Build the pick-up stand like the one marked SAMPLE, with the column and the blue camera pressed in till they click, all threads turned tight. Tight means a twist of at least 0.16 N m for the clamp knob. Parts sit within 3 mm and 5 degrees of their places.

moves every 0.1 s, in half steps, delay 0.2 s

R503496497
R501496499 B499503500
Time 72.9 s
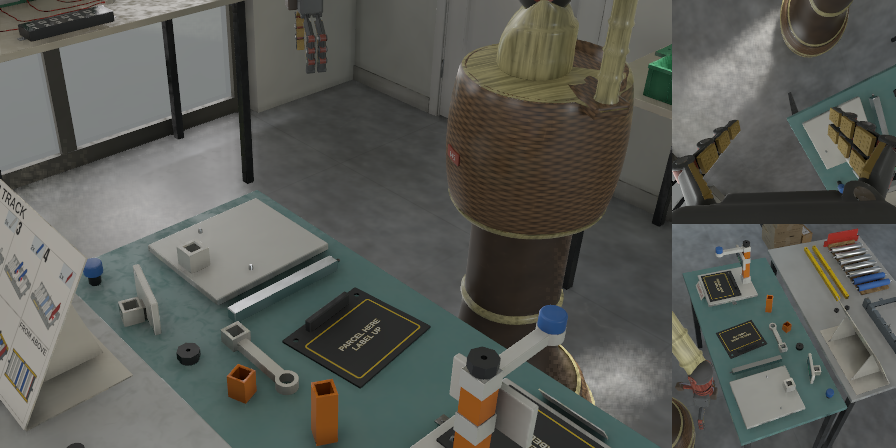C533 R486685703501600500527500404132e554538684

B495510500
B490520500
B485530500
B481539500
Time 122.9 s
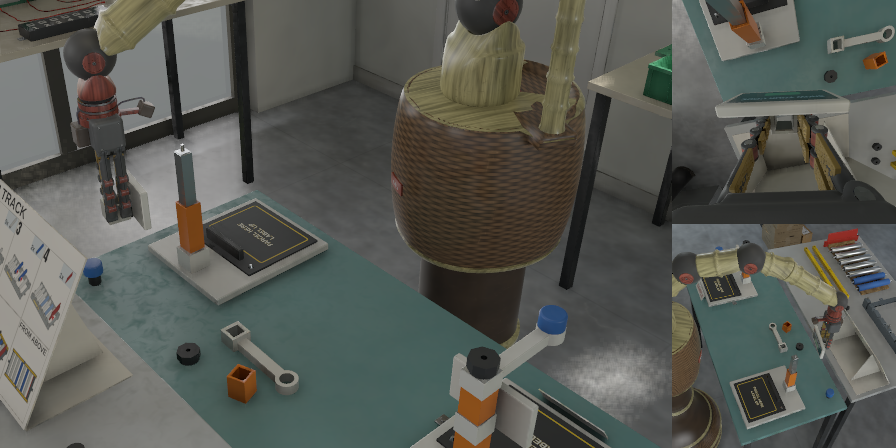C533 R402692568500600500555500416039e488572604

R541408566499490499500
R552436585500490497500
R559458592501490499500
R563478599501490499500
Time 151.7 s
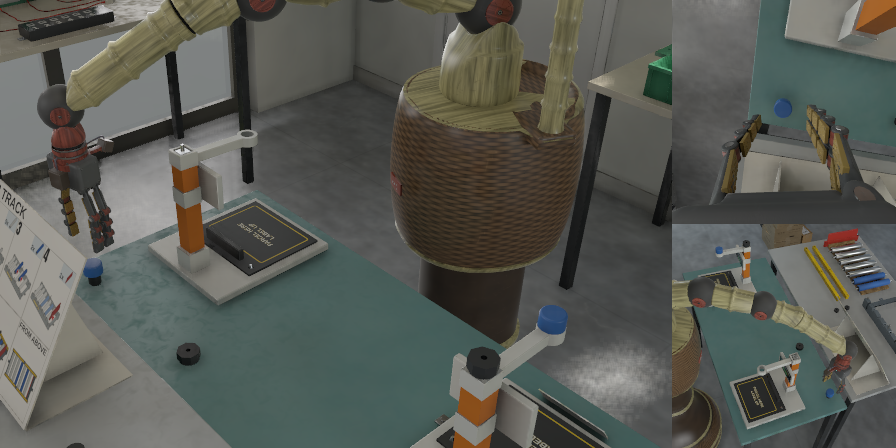C533 R377737596502600501582499443074e468618616

R503500500
hold
hold
hold
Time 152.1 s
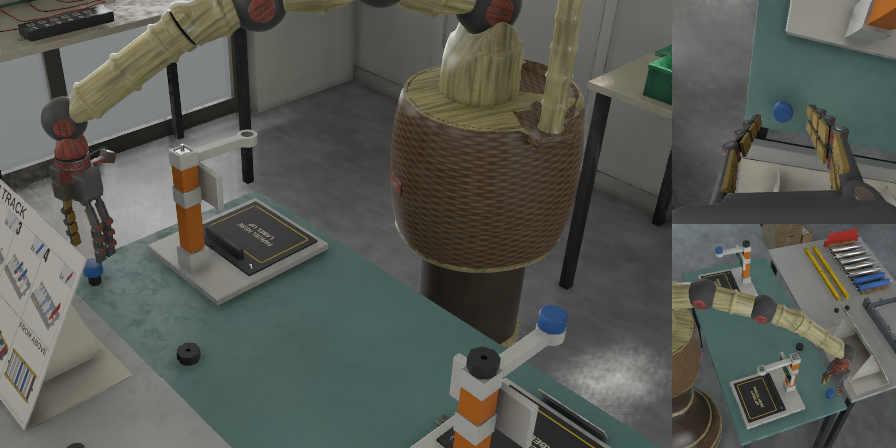C533 R377740596502600501583499444074e467620616

hold
hold
R504496502
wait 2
R504508502499500501500
R503522503
R503540503
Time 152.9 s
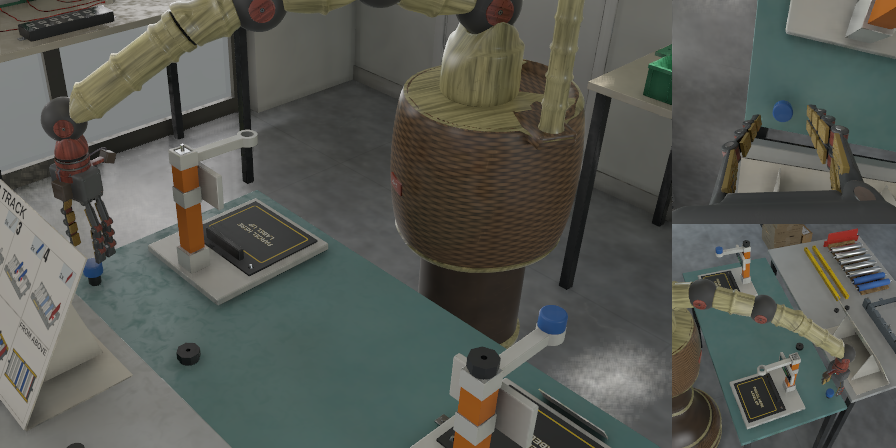C533 R377740596501600501583499444074e467620616

R500544503500500503480
R504540502
R504528502
hold
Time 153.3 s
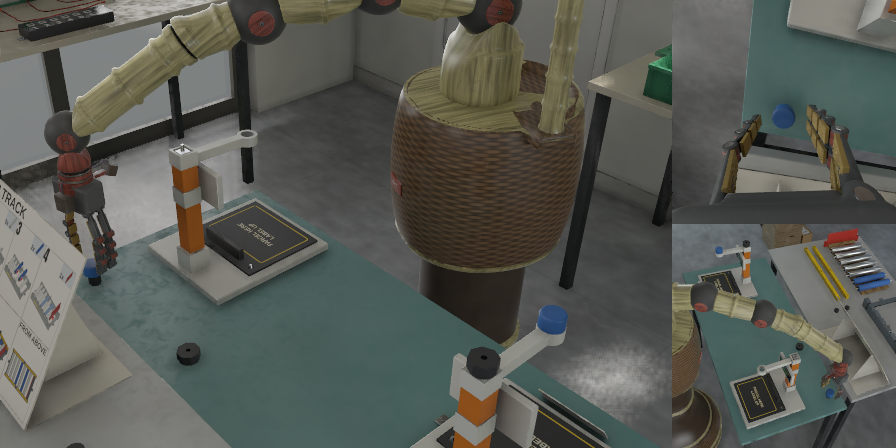C533 R377749596501600500583500444074e467627616

R504502502
hold
R504496502500500500460
R503496503500500500460
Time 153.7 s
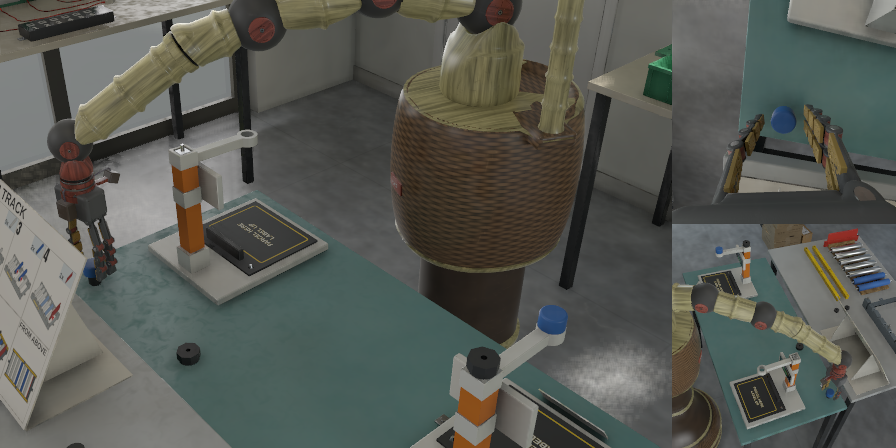C533 R377751596500600500583500444057e467629616

R503496503500500500460
R504496502500500500461
R504496502
hold
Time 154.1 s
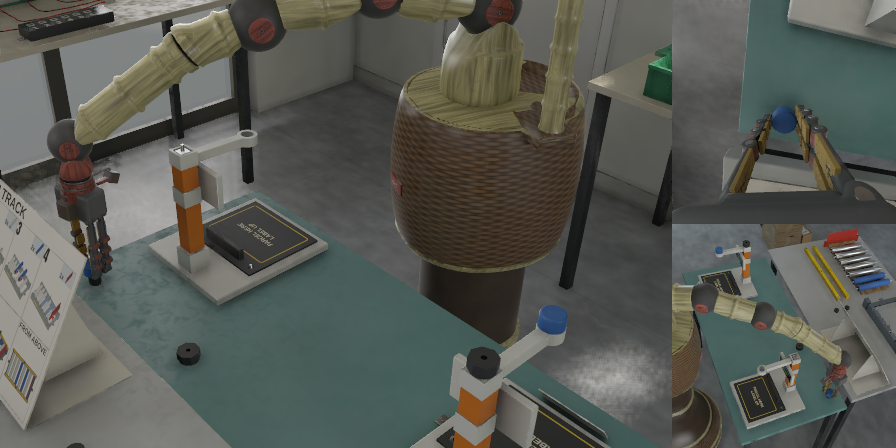C533 R377751596500600500583500444038e467629616

R504494502
R504480502
R503460503
R501428501
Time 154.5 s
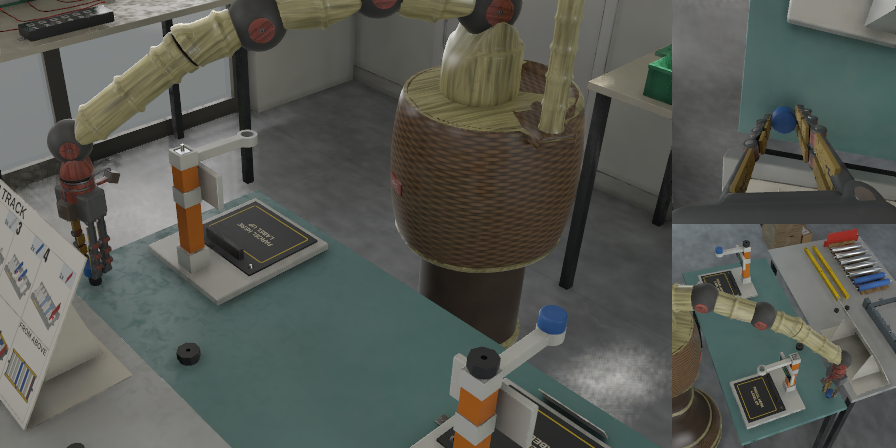C533 R377751596500600501583500444038e467628616

R504406502500502500500
R504388502500504500500
R508384506499506499500
R513384515499508499500
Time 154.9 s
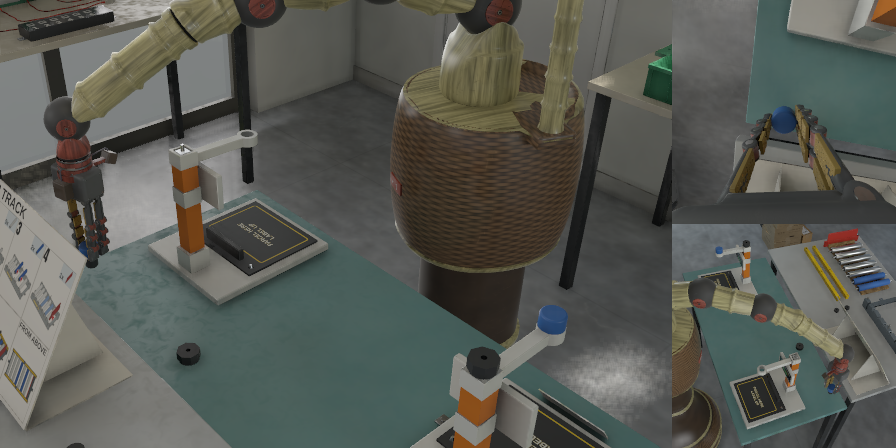C533 R377735596499600500582501443038e468613616

R517386525499510499500
R529394538500512500500
R539402551500512500500
R548416565499512499500
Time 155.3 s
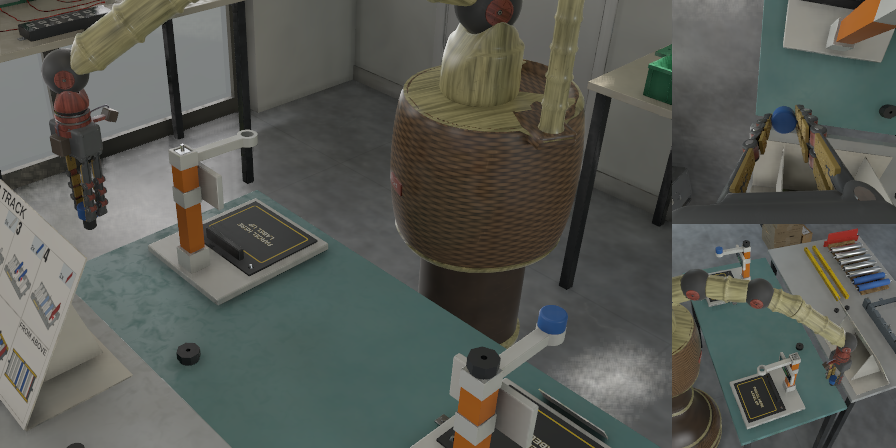C533 R381713600499600500578501438038e473593619

R556426574499512499500
R563442581499512499500
R567450583500512500500
R573456580501512499500
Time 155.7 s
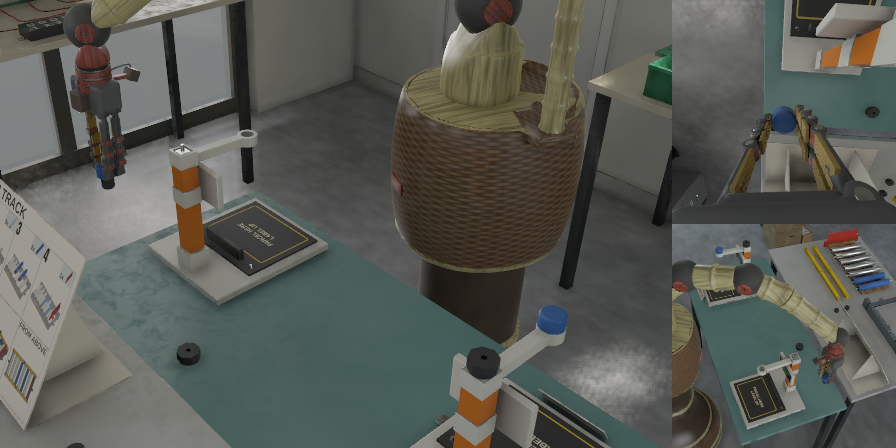C533 R391698614498600499573500432038e482574627

R579456572501512499500
R586456562499512499500
R595456551499510499500
R600456539499510499500
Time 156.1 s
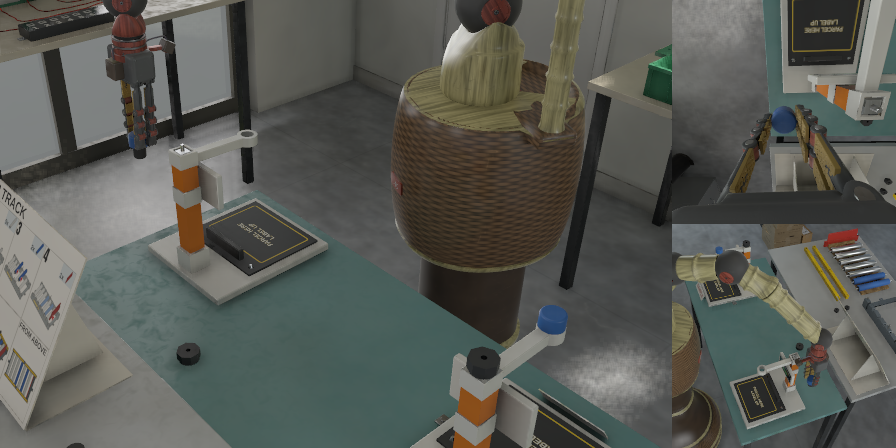C533 R407690628498600498567500426038e494559634

R603456528501512499500
R605458515501512499500
R607460505499512499500
R610462500499512499500
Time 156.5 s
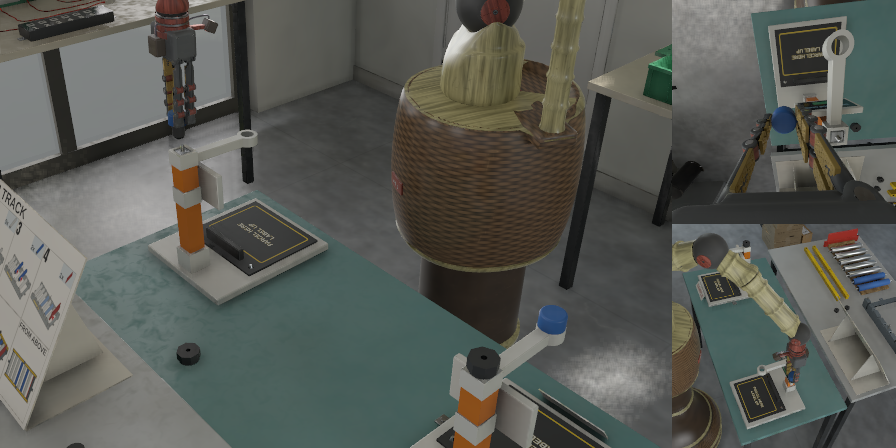C533 R427682634497600498561501421038e510545637

R611466497499512499500
R602480497499510499500
R589494497
R561510499500504497500e520488498
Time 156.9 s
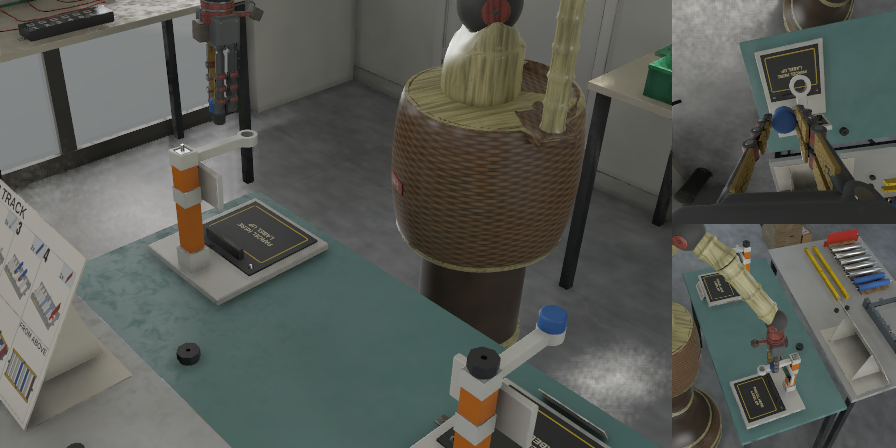C533 R448676633496600497555500416038e527535638

R533518500e497498497
R511514501e487504498
hold
R504496502
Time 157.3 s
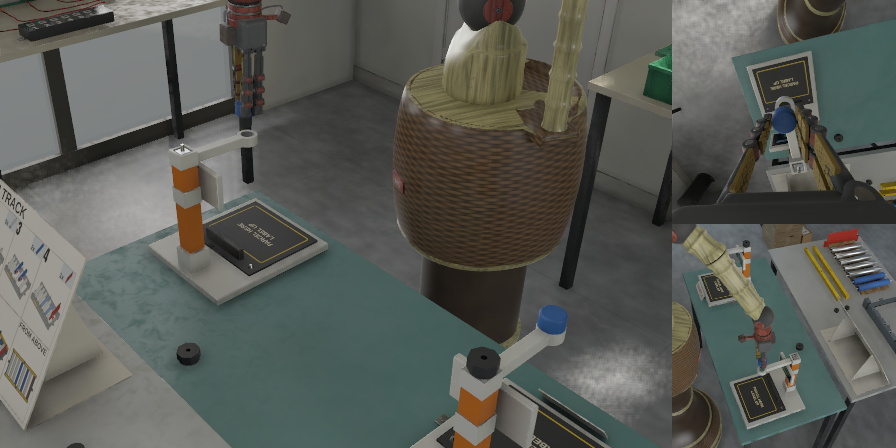C533 R456679632497600498553499415038e530534637

hold
hold
hold
hold
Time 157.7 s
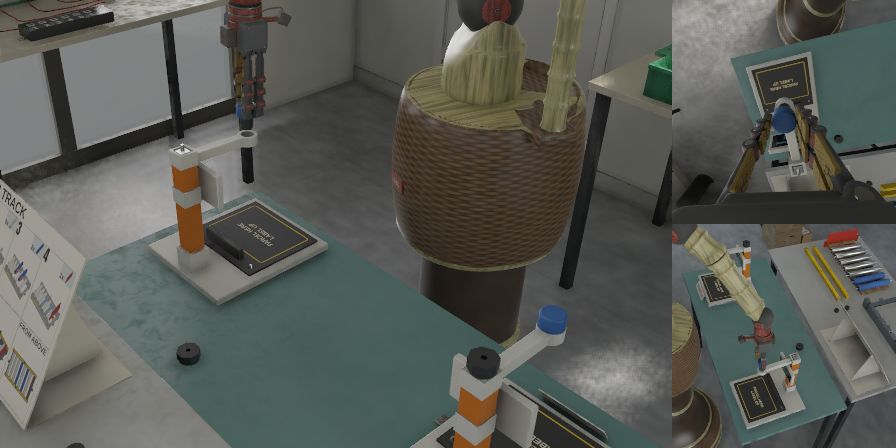C533 R457679632497600498553499415038e531534638

hold
hold
hold
R500498500
R500498500
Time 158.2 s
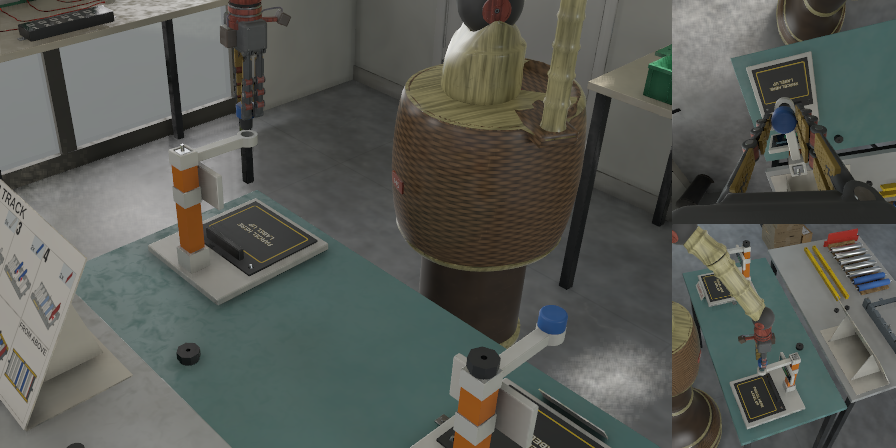C533 R456679632497600498553499415038e530534638

hold
hold
hold
R503504500
R504512499500500497500
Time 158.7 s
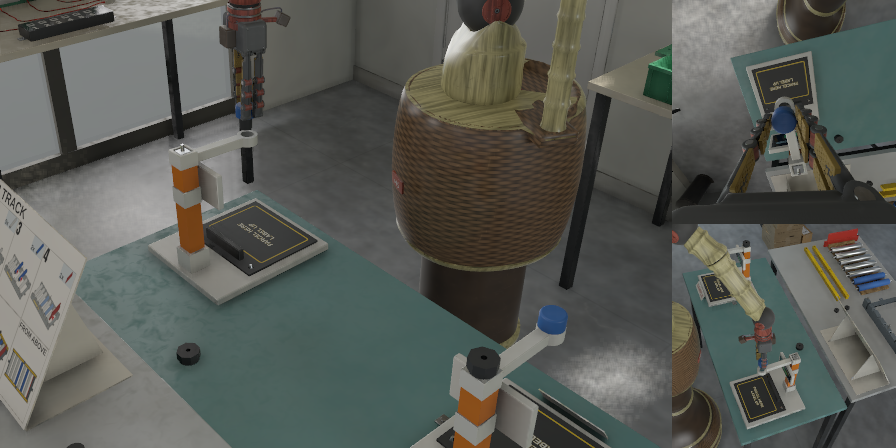C533 R456679632497600498553499415038e530534637

R504516499
R503516500
R501518501
R501522501
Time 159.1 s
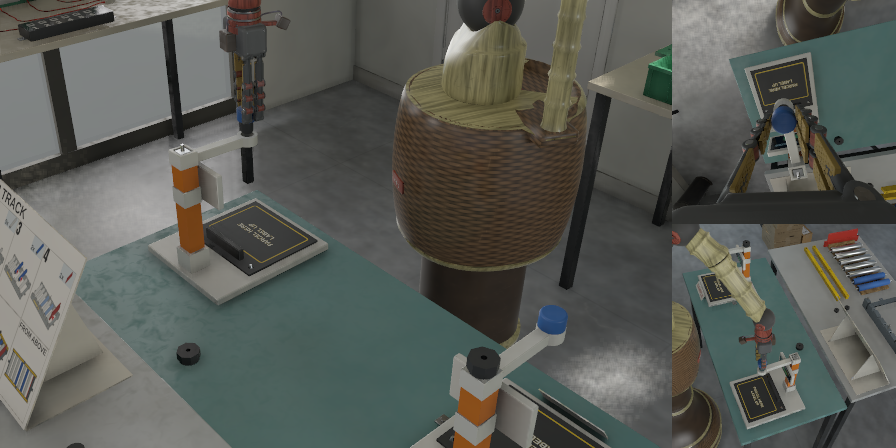C533 R456682632499600498553499415038e528535637

R503526500
R503528500499500501500
R501524501498500504500
R503518503497500506500
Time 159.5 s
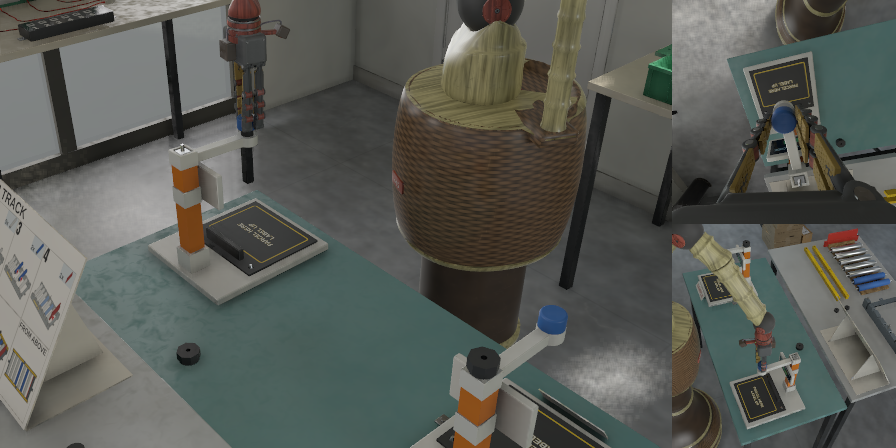C533 R457687632499600498553499415038e524538637

R503516503495500507500
R504520502496500504500
R503524500497500503500
R503528500499500501500
